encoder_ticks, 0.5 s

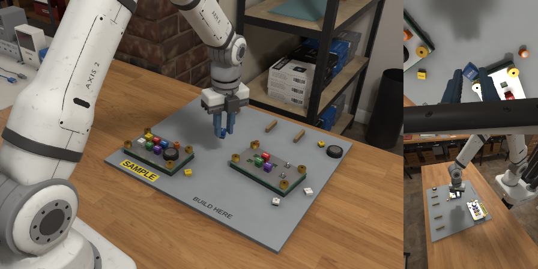R joints -3 34 104 1 42 -61, 591 33 948, 0 1 -100, 90 -44 -1, 24. Torso joints 539. Base. Camera -94 -450 1508, 64 52 -57, 63 -78 0
2010,2435,3228,2055,2530,1354,24,539,0,0,2048

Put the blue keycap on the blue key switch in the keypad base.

2153,2476,3146,2042,2566,564,13,539,0,0,2048
